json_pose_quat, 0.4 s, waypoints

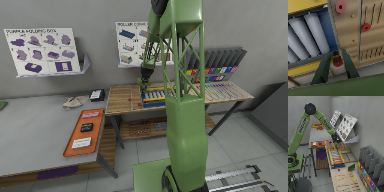R 712 91 72, 14 12 -98, -2 99 12, 34. Base. Camera 20 182 627, 74 -11 -66, -15 -99 0
{"arm": {"position": [0.712, 0.091, 0.072], "rotation": [0.071, -0.005, 0.996, 0.060], "gripper": 0.034}, "base": [0.000, 0.000, 0.000]}

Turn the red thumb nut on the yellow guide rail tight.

{"arm": {"position": [0.716, 0.092, 0.072], "rotation": [0.073, 0.051, 0.994, 0.066], "gripper": 0.033}}
